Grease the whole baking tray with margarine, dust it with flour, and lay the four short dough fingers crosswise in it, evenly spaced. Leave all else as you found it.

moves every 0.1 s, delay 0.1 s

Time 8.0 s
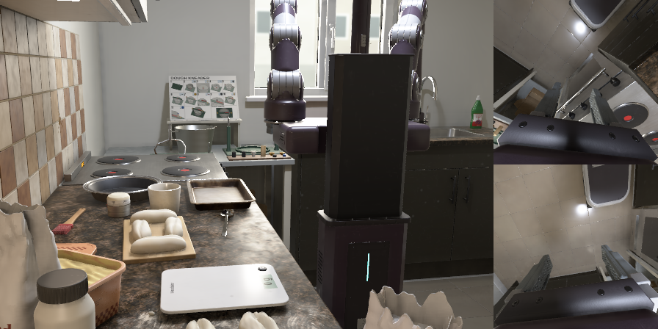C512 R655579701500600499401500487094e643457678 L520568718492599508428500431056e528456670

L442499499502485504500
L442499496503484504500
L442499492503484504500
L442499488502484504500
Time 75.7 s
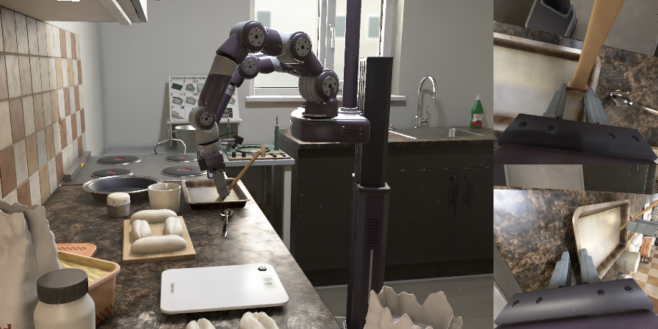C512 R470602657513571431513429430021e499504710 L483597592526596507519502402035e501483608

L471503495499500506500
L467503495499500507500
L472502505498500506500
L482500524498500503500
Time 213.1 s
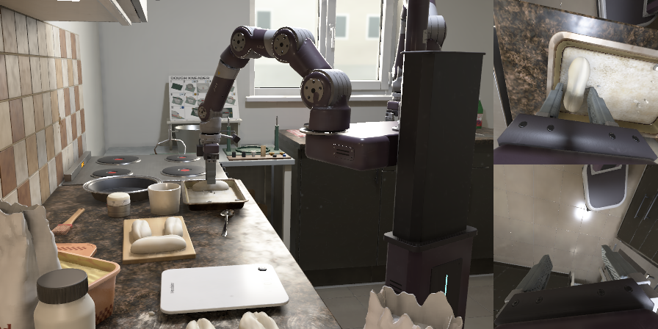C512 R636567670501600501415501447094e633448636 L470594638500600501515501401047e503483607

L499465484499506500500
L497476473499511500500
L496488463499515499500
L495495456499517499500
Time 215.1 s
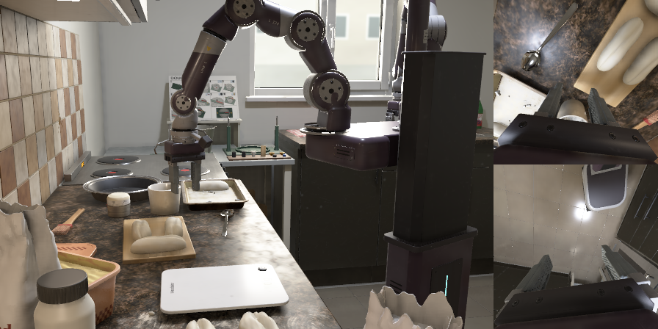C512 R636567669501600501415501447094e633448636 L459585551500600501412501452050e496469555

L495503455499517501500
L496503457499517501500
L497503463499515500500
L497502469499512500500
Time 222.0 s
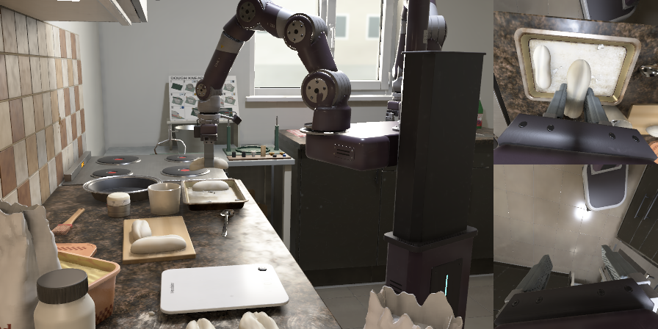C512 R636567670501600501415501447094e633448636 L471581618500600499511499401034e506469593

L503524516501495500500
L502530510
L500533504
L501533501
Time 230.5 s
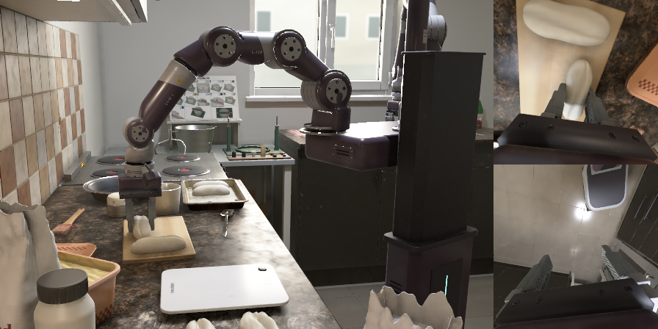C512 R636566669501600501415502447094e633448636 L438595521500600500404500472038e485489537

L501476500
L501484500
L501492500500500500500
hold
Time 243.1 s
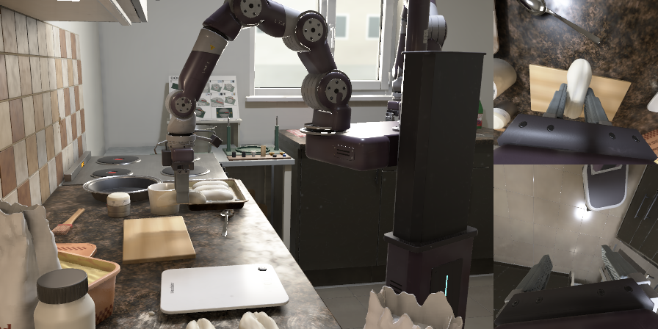C512 R636566669501600501415502447094e633448636 L462584537500600499522499402034e499468547

L515496553501502500500
L515497554
L515498554501502500500
L515499553501502500500
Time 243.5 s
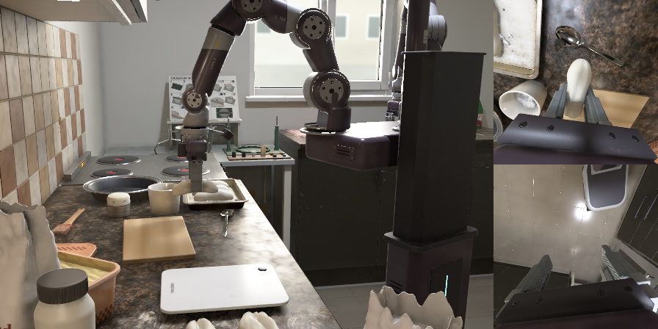C512 R636567670501600501415502447094e633448636 L468583559499600499520499402034e502465560

L515500553501502499500
L515501554502502499500
L514502552502502500500
L513507546501502500500
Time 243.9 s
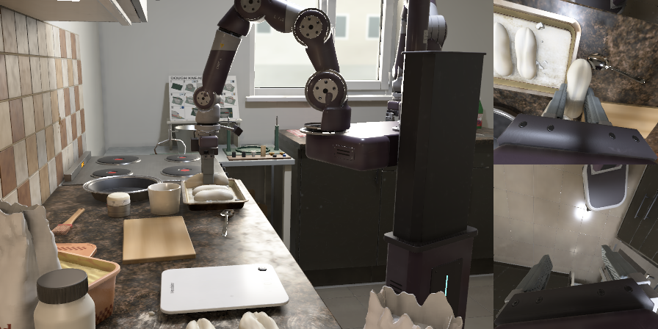C512 R636567670501600501415502447094e633448636 L474584581500600499517499401034e505464573

L511515538
L507525524
L503531512
L501532504
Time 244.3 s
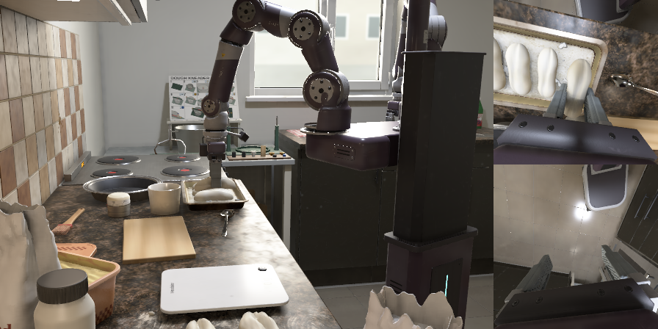C512 R637567670501600501415501447094e633448636 L477594593500600499516499401034e501472583

L500530500
L500523499
L501516499501501500513
L501507500
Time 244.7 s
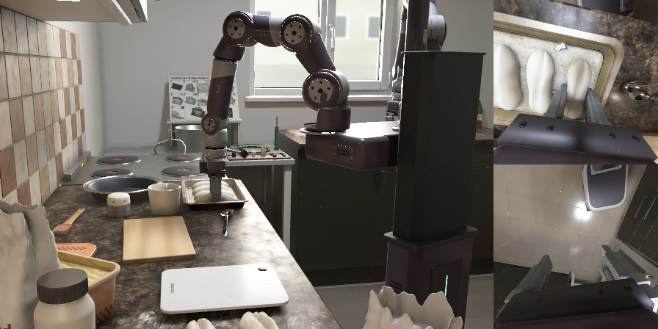C512 R636567670501600501415501447094e633448636 L477604593501600500516500401047e496480584

hold
hold
hold
L500500499
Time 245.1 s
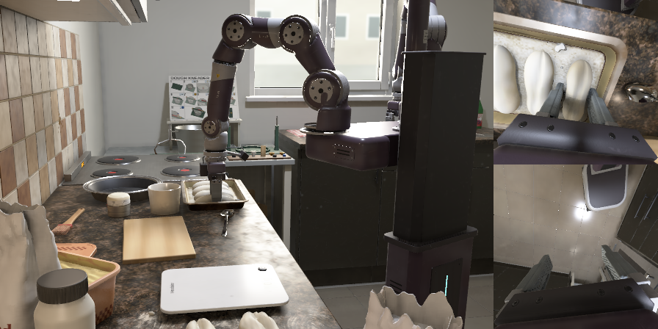C512 R637567670501600501415501447094e633448636 L477605593500600500515500401047e496481585

hold
hold
hold
hold
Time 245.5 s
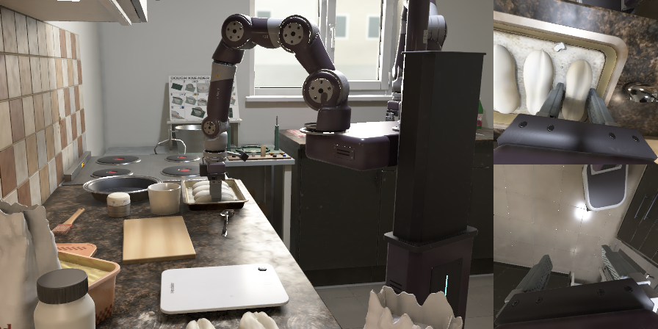C512 R636567670501600501415501447094e633448636 L477605593500600500515500401047e496481584

hold
hold
L500499498
hold
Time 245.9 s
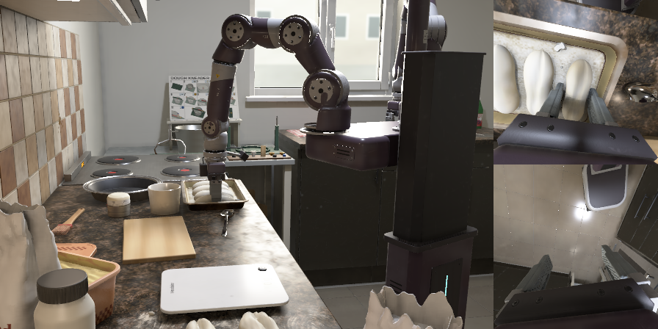C512 R636567670501600501415501447094e633448636 L477605593500600500515500401047e496481584

hold
hold
hold
hold
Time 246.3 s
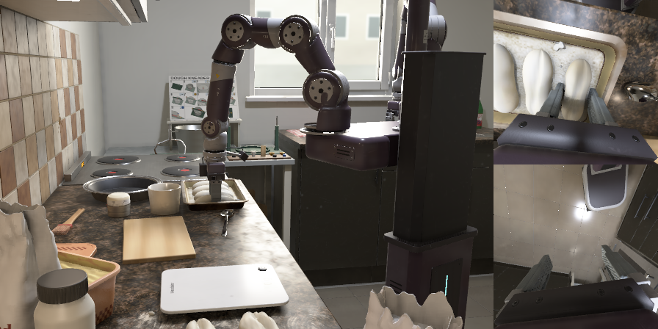C512 R636567670501600501415501447094e633448636 L477605592500600500515500401047e496481584

L501486500
L501472500
L502460501
L502453504500500500540
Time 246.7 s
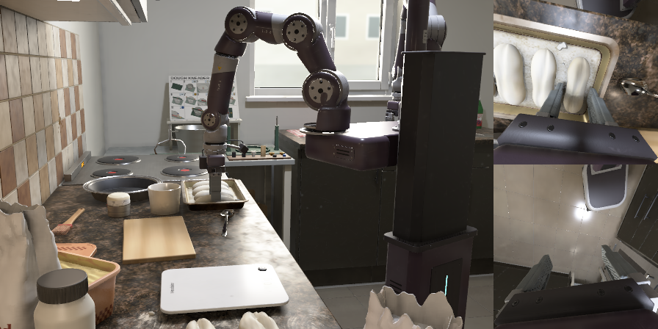C512 R636567670501600501415501447094e633448636 L477595593500600500515500401047e501472582

L501451513500500500540
L501454522500499499540
L501460529500500499511
L500465531
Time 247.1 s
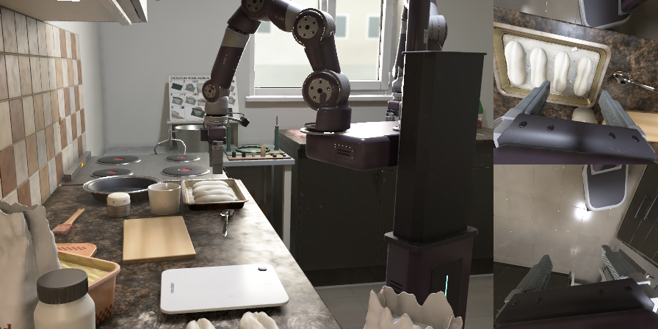C512 R637567670501600501415501447094e633448636 L477574603499600500515500401094e511460582

L500470527
L500475522
L500483516
L501489510
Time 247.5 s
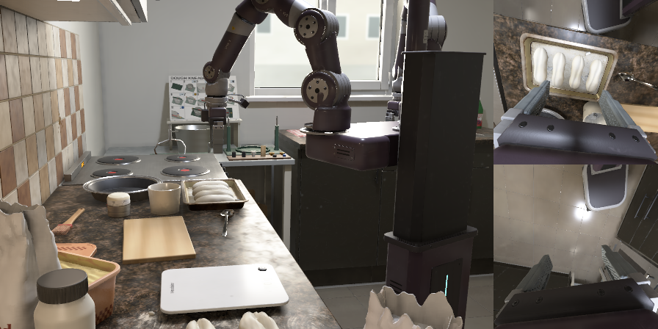C512 R637567670501600501415501447094e633448636 L477566611500600500515500401094e516457585

L500494505
hold
hold
L501499499
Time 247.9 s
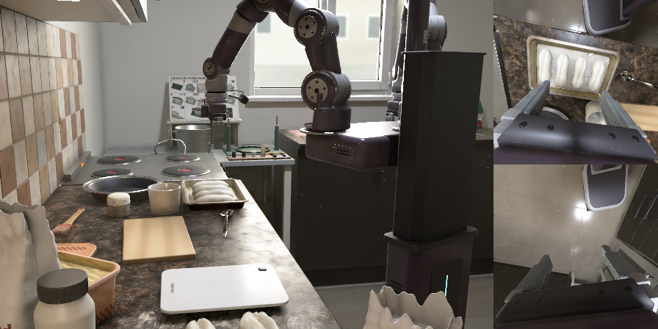C512 R637567670501600501415501447094e633448636 L477564612500600500515500401094e516456585

hold
hold
hold
hold
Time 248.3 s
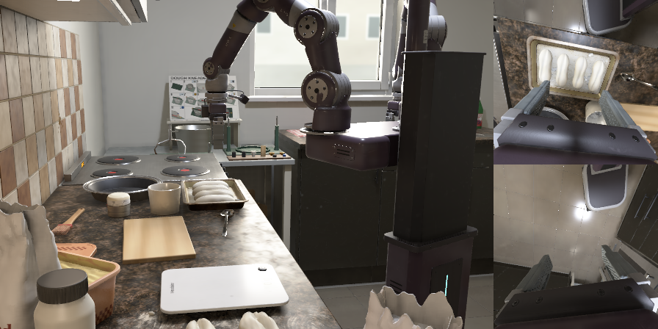C512 R637567670501600501415501447094e633448636 L477564612500600500515500401094e516456585

hold
hold
hold
hold
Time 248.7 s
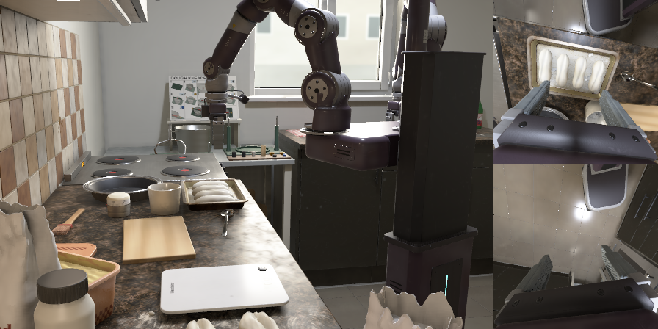C512 R637567670501600501415501447094e633448636 L477564612500600500515500401094e516456585

done
